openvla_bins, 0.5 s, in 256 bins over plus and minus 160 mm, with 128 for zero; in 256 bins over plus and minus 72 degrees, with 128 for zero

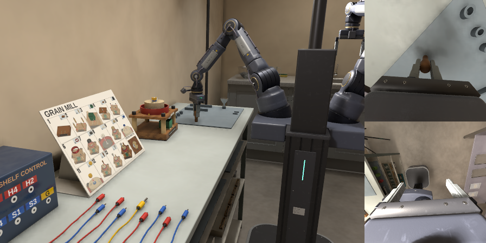R 890 -365 1611, 0 96 26, 94 9 -34, 110. L 82 -41 1742, 0 97 26, -37 -24 89, 24. Base. Camera 474, 0 -96 -27

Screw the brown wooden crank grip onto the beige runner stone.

128 128 128 128 128 128 255 120 107 115 128 114 124 31 128 128 128
